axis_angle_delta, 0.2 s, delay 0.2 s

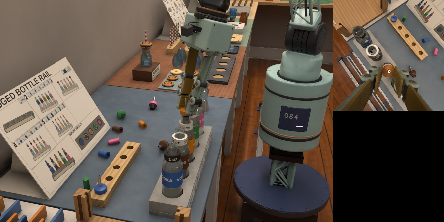R 782 -361 225, 19 -19 -96, -71 -71 0, 31. Base. Camera 1703 -175 665, -87 -23 -44, -26 97 0

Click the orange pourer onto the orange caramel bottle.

position: 0.0 0.0 -1.1; rotation: -0.45 -0.88 0.15 0.1; gripper: 2.1
base: 0.0 0.0 0.0
